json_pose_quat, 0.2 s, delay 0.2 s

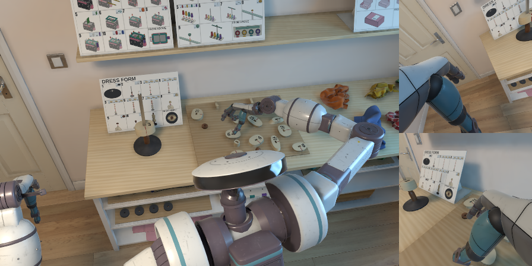R 747 -314 932, -6 56 -83, 99 16 4, 57, tips 21 5 153, 21 111 154, 9 54 93. L 503 597 1106, 0 0 -100, -100 0 0, 119, tips 22 14 152, 30 -130 154, 6 -130 154. Base. Camera -305 301 2150, 63 -27 -73, -38 -92 1
{"right": {"position": [0.747, -0.314, 0.932], "rotation": [0.212, -0.614, -0.732, -0.206], "gripper": 0.057, "thumb": [0.021, 0.005, 0.153], "index": [0.021, 0.111, 0.154], "middle": [0.009, 0.054, 0.093]}, "left": {"position": [0.503, 0.597, 1.106], "rotation": [0.001, 0.707, -0.708, 0.003], "gripper": 0.119, "thumb": [0.022, 0.014, 0.152], "index": [0.030, -0.130, 0.154], "middle": [0.006, -0.130, 0.154]}, "base": [0.000, 0.000, 0.000]}

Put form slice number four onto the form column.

{"right": {"position": [0.705, -0.424, 0.908], "rotation": [0.220, -0.590, -0.751, -0.197], "middle": [0.009, 0.054, 0.092]}, "left": {"rotation": [0.000, 0.707, -0.708, 0.001]}, "base": [0.000, 0.000, -0.001]}
